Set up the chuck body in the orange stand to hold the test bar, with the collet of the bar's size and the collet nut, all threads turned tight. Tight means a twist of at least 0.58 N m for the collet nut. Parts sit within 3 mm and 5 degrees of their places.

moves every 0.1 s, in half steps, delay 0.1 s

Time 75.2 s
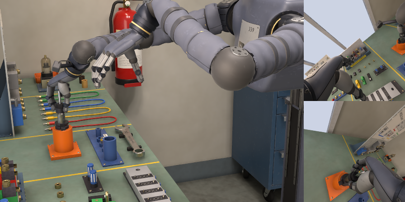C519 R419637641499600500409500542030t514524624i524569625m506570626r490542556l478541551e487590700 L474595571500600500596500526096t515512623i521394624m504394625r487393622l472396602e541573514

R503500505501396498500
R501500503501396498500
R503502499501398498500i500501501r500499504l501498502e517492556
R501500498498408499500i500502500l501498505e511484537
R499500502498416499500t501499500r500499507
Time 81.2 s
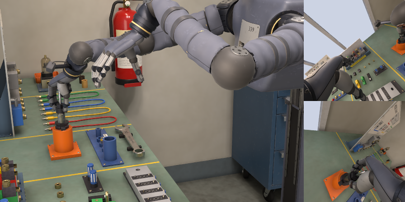C519 R420637642500600500426500568026t512526624i525567625m506569625r489543556l478541551e487594690 L474594571500600500596500526096t515512623i521394624m504394625r487393622l472396602e541573514

R500498500t499500500i499500500m500501500
Rt500499500i500501500m500501500
Rt500497500i500503500m500503500
Rm500502500
Rt501497500r500499502l500499501
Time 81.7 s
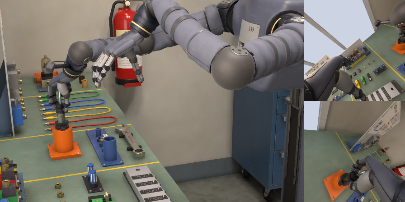C519 R420637642500600500427500568033t511523624i524571625m506572625r489543556l478541551e487594689 L474594571500600500596500526096t515512623i521394624m504394625r487393622l472396602e541573514

Rt502498500i500501500r500499504l500499504
Rt503498500i499502500m500501500r500498507l501498504
Rt502497500i499503500m500503500l501500504
R500498500t502498500r500500502l501500502
R500486500t501498500i500502500m500502500r500500502l500500502
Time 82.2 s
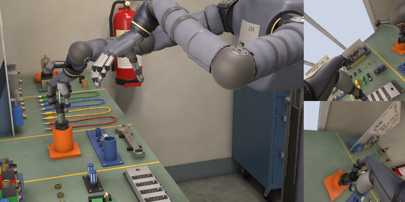C519 R420637642500600500427500568040t514519624i524574625m506574625r490540562l478540556e487594689 L474594571500600500596500526096t515512623i521394624m504394625r487393622l472396602e541573514

R500472500i500502500m500502500r500500502
R500452500t500498500r500499503l500500502e492470504
R502434501i500502500m500502500r500500502
R515422505500494500500l501500502
R534424511500486500500
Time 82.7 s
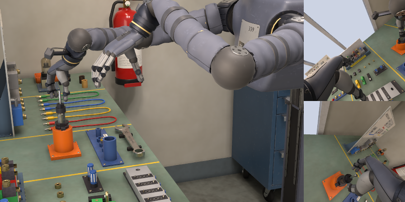C519 R421623642500600500425500567044t515517624i524577625m506577625r490540566l478540558e485587691 L474594571500600500596500526096t515512623i521394624m504394625r487393622l472396602e541573514

R558452523500478500500
R579490530501470498500i500499500m500499500l500499501
R590516534501466498500
R594522535501464498500t500501500e531518592
R593524532501464498500t501504500i500499500m500499500l501500499e534510589
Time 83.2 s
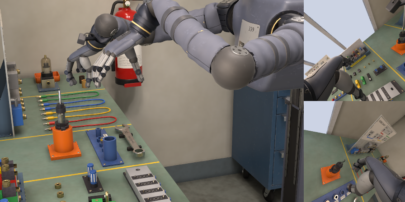C519 R441619649499600500410499544044t515517624i524576625m506576625r490540566l478539560e490590712 L474594572500600500596500526096t515512623i521394624m504394625r487393622l472396602e541573514

R593526532501464498500t500500501l501500500
R589530531499464497500t500502500i500499500m500499500
R583536529499466497500t500500501
R575544527501466498500i500499500
R568552524500464500500
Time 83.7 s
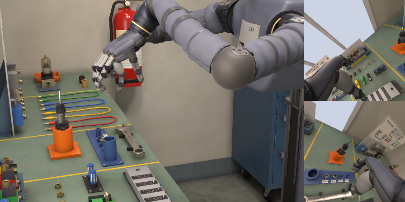C519 R464628657499600500401499512041t515519625i524575625m506575625r490540566l479539560e502593733 L474594572500600500596500526096t515512623i521394624m504394625r487393622l472396602e541573514

R556566520500464500500t500500499
R546582515500466500500t500500499
R527592509500470500500e541508536
R511598504500472500500e531512523
R501590503499476502500e523514514
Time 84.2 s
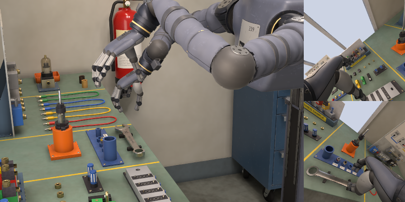C519 R474650661499600501402499482040t515519624i524574625m506575625r490540566l479539560e515595745 L475594572500600500596500526096t515512623i521394624m504394625r487393622l472396602e541573514

R499576502497482501500
R500554500498488499500
R500534500500492500500
R500516500
R500506500
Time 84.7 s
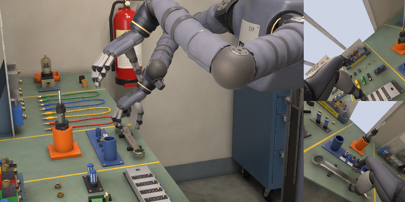C519 R474664661498600500404498471040t515519624i524574625m506575625r490540566l479539560e517598746 L474594571500600500596500526096t515512623i521394624m504394625r487393622l472396602e541573514

hold
hold
R500506500t500501500i500499500m500499500
R500516500t500503500
R500528500t501509499i500496499m500496499r500500498l500501498
R500536500t500506500i500493500m500493500r500500501l500501500
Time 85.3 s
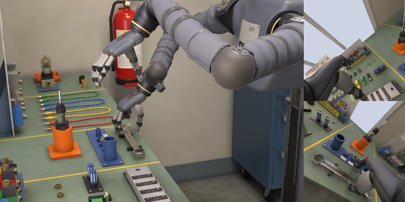C519 R474666661498600500404498471038t515521624i524573625m506574625r490540566l479539560e518600745 L474594571500600500596500526096t515512623i521394624m504394625r487393622l472396602e541573514

R500532500t499500500i500500501m500499500r500500501
R500522500t500504500i500498500m500498500r500500499l500500499
R500510500t500502500i500495500m500496500r501500500l500499500
Rr500500501
R500500500t500503500i500496500m500496500r500500501
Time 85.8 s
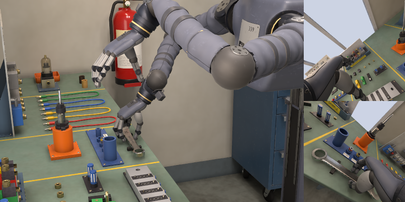C519 R474672661498600500404498471025t515527624i524567625m506567625r490540565l478539559e518602744 L474594572500600500596500526096t515512623i521394624m504394625r487393622l472396602e541573514

Ri500499500m500496500
Rt500498500m500496500
Rt500503499i500497499m500499499
Rt501511497i499494498m500496498r500500497l501501498
Rt501518495i499492498m500494497
Rr500500497l501501497
Ri499492498m499493498r500500497
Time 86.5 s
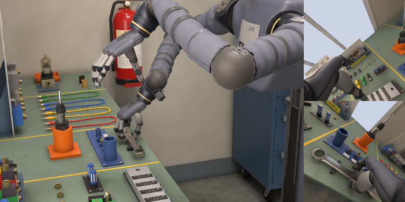C519 R474672661498600500404498471020t515529624i524564625m507565625r490540564l479540557e518602744 L474594572500600500596500526096t515512623i521394624m504394625r487393622l472396602e541573514

Rt501515496r500500497l500500498
R500498500r500500497l500500498
R500496500m500493497r500500497l500500498
R500492500
R500488500r500501497l500501498
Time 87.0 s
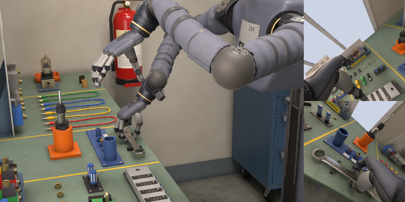C519 R474672661498600500404498471020t515529624i524564625m506564625r490540559l479540554e518602744 L474594571500600500596500526096t515512623i521394624m504394625r487393622l472396602e541573514

R500488500
hold
R501494498r499501499l500501499
hold
hold
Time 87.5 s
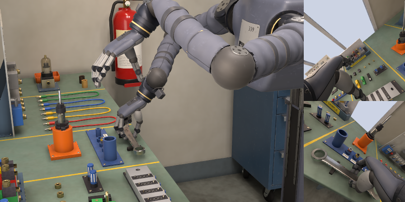C519 R474670661498600500404498471020t515529624i524564625m506564625r490541557l478541552e518602745 L474594572500600500596500526096t515512623i521394624m504394625r487393622l472396602e541573514

R502488501500496500500t502515496r500502499l500500499
R502474501500494500500
R500454500500492500500
R500436500500488500500
R500414500500482500500
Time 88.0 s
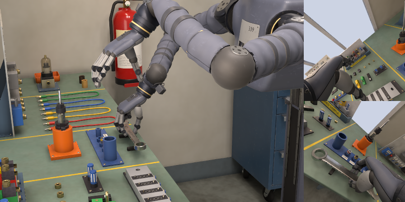C519 R474663661498600500406498466020t516529624i524564625m506564625r490543556l478542551e518597747 L474594572500600500596500526096t515512623i521394624m504394625r487393622l472396602e541573514

R499400496500478500500e497446516
R494398479500474500500e486454504
R486408460500472500500e473472487
R477430436499470502500e455492464
R470452417499470502500e441504443
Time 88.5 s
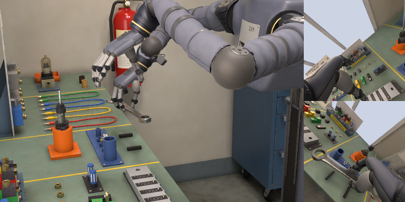C519 R472639655498600499416498446020t516529624i524564625m506564625r490543556l478542551e512588746 L475594572500600500596500526096t515512623i521394624m504394625r487393622l472396602e541573514

R468474405499472502500
R465488400499474502500
R467496401497476501500
R465496407497476501500
R461498433499478504500
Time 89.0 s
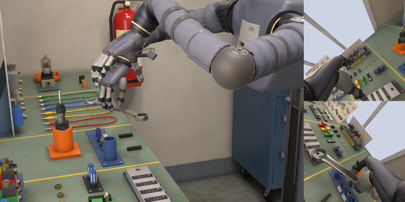C519 R463634629497600498433497426020t516529624i524564625m506564625r490543556l478542551e497592725 L474594571500600500596500526096t515512623i521394624m504394625r487393622l472396602e541573514

R457498463499482504500
R465498491497490501500
R477496507498496499500
R489498509500498500500
hold
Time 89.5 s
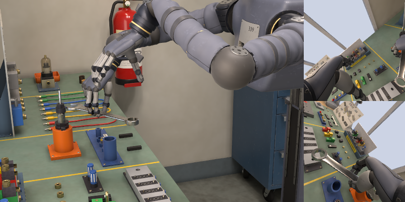C519 R454634622497600497442496419020t516529624i524564625m506564625r490543556l478542551e494592720 L474594572500600500596500526096t515512623i521394624m504394625r487393622l472396602e541573514

R500498500499500502500
hold
hold
hold
hold
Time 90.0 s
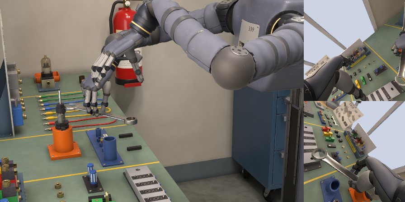C519 R453634622496600497442495418020t516529624i524564625m506564625r490543556l478542551e494592720 L474594571500600500596500526096t515512623i521394624m504394625r487393622l472396602e541573514

R502498501
R502500501
hold
hold
hold
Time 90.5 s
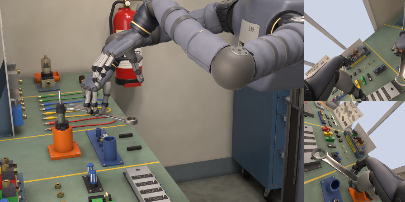C519 R453634623496600497442495418020t516529624i524564625m506564625r490543556l478542551e494592720 L474594571500600500596500526096t515512623i521394624m504394625r487393622l472396602e541573514

R495496503501498498500t500515496
R490496505
R485496508502498501500
R480498508502498501500e497490501
R479498508e496490499
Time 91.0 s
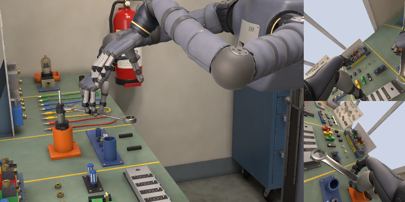C519 R451634624497600498444496418020t515529624i524564625m506564625r490543556l478542551e494591720 L474594571500600500596500526096t515512623i521394624m504394625r487393622l472396602e541573514

R479496508
R479496508
R479496506
R483498507
R485498506
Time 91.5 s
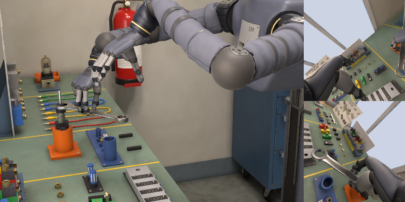C519 R445634626497600498444496417020t515529624i524564625m506564625r490543556l478542551e493590720 L474594572500600500596500526096t515512623i521394624m504394625r487393622l472396602e541573514

hold
hold
hold
R496498492500508500500t502519494i499491497m499492497
R490498484500518500500t503526491i498488496m499489496
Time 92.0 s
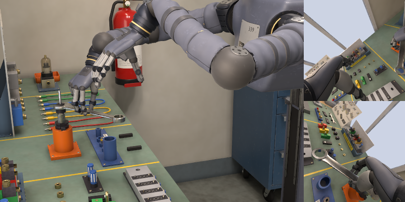C519 R443634626497600498443496418020t515529624i524564625m506564625r490543556l478542551e493590719 L474594571500600500596500526096t515512623i521394624m504394625r487393622l472396602e541573514

R483498480500526500500t503526490i498487496m499489495
R480496477500530500500t503528490i498486496m500487495
R476496476499534502500
R475498475499534502500
R473498479500534500500t503529489m499488495
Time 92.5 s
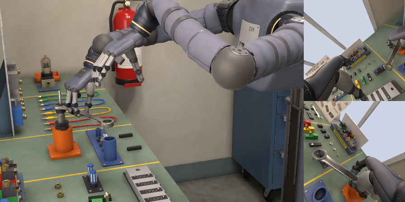C519 R438634621496600498423496436019t515528624i524563625m507563625r490543556l478542551e490591710 L474594572500600500596500526096t515512623i521394624m504394625r487393622l472396602e541573514

R473498481502532501500
R476498484501528503500
R478498489499522502500e492494472
R485496493500512500500
hold
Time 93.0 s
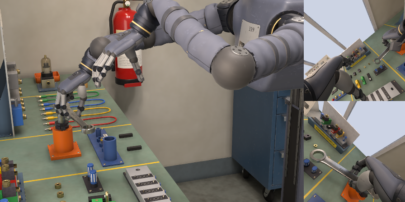C519 R433634617496600500410497457019t515528624i524562625m506563625r490543556l478542551e488591702 L475594572500600500596500526096t515512623i521394624m504394625r487393622l472396602e541573514

hold
R498498499499500502500
hold
hold
R503498503500492500500t503528490i498489496m500490495
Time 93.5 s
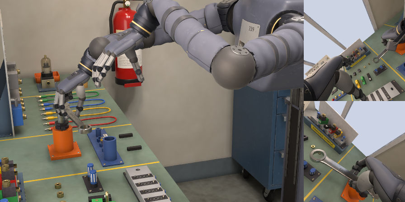C519 R433634617496600500409496458019t515528624i524562625m506563625r490543556l478542551e488591702 L475594572500600500596500526096t515512623i521394624m504394625r487393622l472396602e541573514

R508498507500486500500t503525491i499490497m500491496
R512498508500482500500t503523492i499491497m500492496
R516498507500484500500t502521493m499492497
R517498499500490500500
R518498489t501519494m499492497
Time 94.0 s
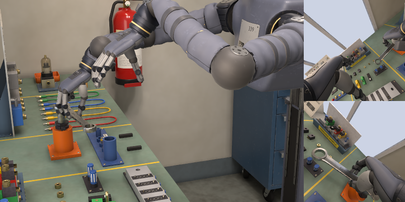C519 R435634618496600499415496448020t516529624i524563626m506564625r490543556l478542551e489591706 L474594571500600500596500526096t515512623i521394624m504394625r487393622l472396602e541573514

R526498477i498491497
R533498471t502518494
R536498459500504500500
R539500458500508500500
R544510487500512500500m500492497
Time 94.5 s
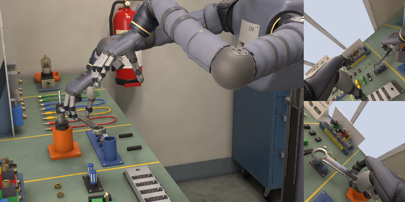C519 R443634610496600499414496449020t516529624i523564626m506564625r490543556l478542551e488593700 L474594572500600500596500526096t515512623i521394624m504394625r487393622l472396602e541573514

R550520527500516500500e508512526
R550526565500514500500t501517495e516508560
R546526586500510500500
R543528594501508498500
R544530592501508498500
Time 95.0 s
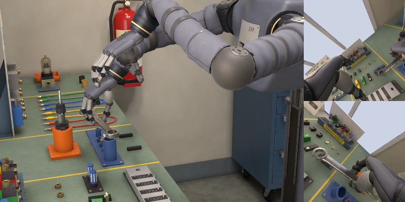C519 R456641623496600499409496459020t515529624i523564625m506564625r490543556l478542551e494596716 L474594572500600500597500526096t515512623i521394624m504394625r487393622l472396602e541573514

R544528590502508501500
R544528590503508499500
R544528590501508498500
R542530590500508500500
R538538584502508501500e554484568
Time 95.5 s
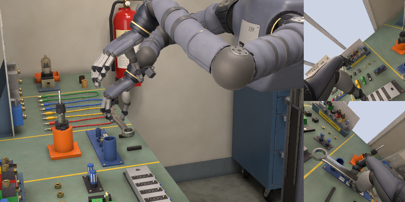C519 R468649647496600500406496466020t515529624i523564625m506564625r490543556l478542551e508596738 L474594571500600500596500526096t515512623i521394624m504394625r487393622l472396602e541573514

R533546572503506499500
R523556545501504498500
R512560521
R504548508
R500528500
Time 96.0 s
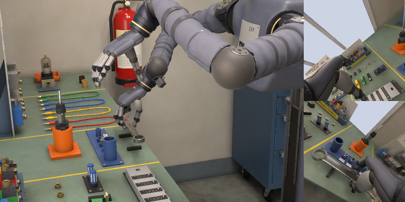C519 R474663661497600501405497470020t515529624i523564625m506564625r490543556l478542551e516597746 L474594572500600500596500526096t515512623i521394624m504394625r487393622l472396602e541573514

R499510497
hold
hold
R502498501
hold
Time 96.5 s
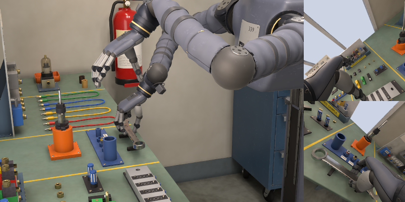C519 R474666661497600501405497470020t515529624i523564625m506564625r490543556l478542551e516598745 L474594571500600500596500526096t515512623i521394624m504394625r487393622l472396602e541573514

R500502500
R500506500501500503500
R503514499
R503522499501502504500
R503522499
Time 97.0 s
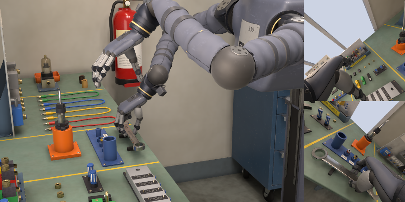C519 R474668661495600501405496470020t515529624i523564625m506564625r490543556l478542551e516600744 L474594572500600500596500526096t515512623i521394624m504394625r487393622l472396602e541573514

R502518501
R500510500t500509498i500496499m500496498
R501504498500498500500t500501500i500500501m500499500
Rt500499500i500502500m500502500
Rt500498500i500503500m500503500
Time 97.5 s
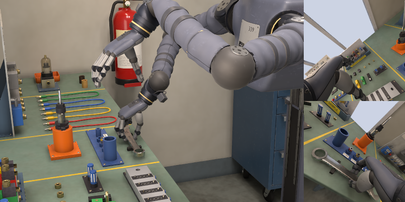C519 R474672661494600501405495470022t515527625i524565626m506565626r490543556l478542551e517601744 L474594572500600500596500526096t515512623i521394624m504394625r487393622l472396602e541573514

Rt500497499i500504499m500504499
Rt500494500i500506500m500507500r500499502l500499501
Rt500495500i500505500m500505500r500498505l501497503
Rr500499504l501498505
R500496500i500502500m500501500r500498506
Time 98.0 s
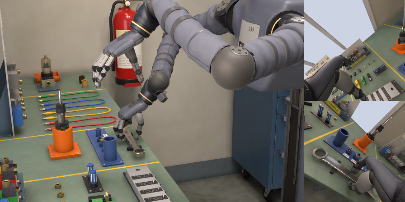C519 R474672661494600501405495470035t515521624i524572626m506572625r490542559l478539553e517601744 L474594572500600500596500526096t515512623i521394624m504394625r487393622l472396602e541573514

R500488500r500499505
R500472500t500498500i500502500m500502500r500499504l500501503
R502456501e496476507
R502442501t500496500i500503500m500504500r500500502l500500502e495470509
R504434501r500500501e496470511
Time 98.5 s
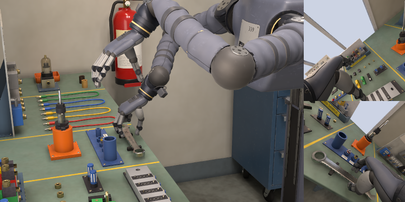C519 R474665661494600501405495470040t515519624i524574626m506574625r490540565l478540558e516597745 L474594572500600500596500526096t515512623i521394624m504394625r487393622l472396602e541573514

R508432502t500496500i500504500m500504500l501500501
R510432503m500503500l501500501
R511434504t500495500i500505500m500504500
R511438504m500503500l500499501
R512442502t500495500i500504500m500504500
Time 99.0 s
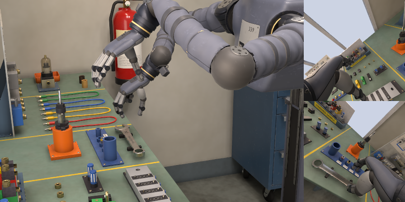C519 R477647661494600501405495470051t515514624i524580626m506580625r490540566l479540559e517590748 L474594571500600500596500526096t515512623i521394624m504394625r487393622l472396602e541573514

R510444501
R508454502i500503500m500503500
R506470502
R504484501
R502492501
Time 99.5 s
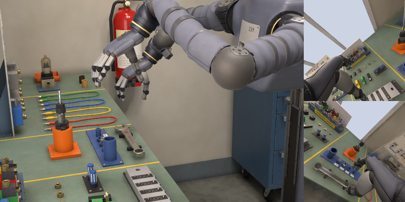C519 R479635662494600502405495470059t515510624i524584626m507584625r490540566l478539560e517586749 L474594571500600500596500526096t515512623i521394624m504394625r487393622l472396602e541573514

hold
hold
hold
hold
hold
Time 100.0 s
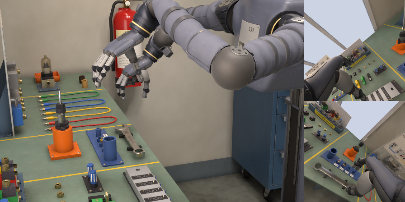C519 R479634662494600502405495470060t515510624i524584626m507584625r490540566l478539560e517586750 L474594572500600500596500526096t515512623i521394624m504394625r487393622l472396602e541573514

hold
hold
hold
hold
hold
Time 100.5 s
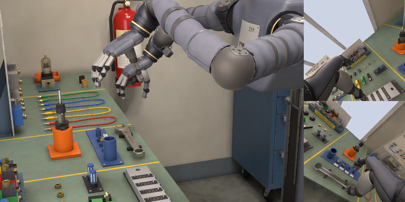C519 R479634662494600501405495470060t515510624i524584626m507584625r490540566l478539560e517586750 L474594571500600500596500526096t515512623i521394624m504394625r487393622l472396602e541573514

done
